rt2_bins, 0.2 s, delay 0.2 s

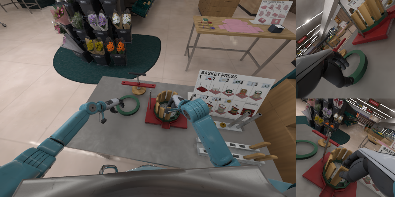R 422 -140 186, 9 24 -97, 98 -21 3, 7, tips 14 35 124, 24 56 125, 6 57 125. L 519 176 53, 17 -16 -97, -72 66 -23, 36, tips 15 -22 124, 24 -72 125, 7 -72 125. Base. Head -3 53. Camera 112 -4 696, 60 -3 -80, -5 -100 0

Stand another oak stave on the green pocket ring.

0 128 128 126 129 122 126 255 128 128 128 128 128 128 128 128 128 128 128 128 128 128 128 160 128 128 128 128 128 128 128 128 128 128 128 128 128 128
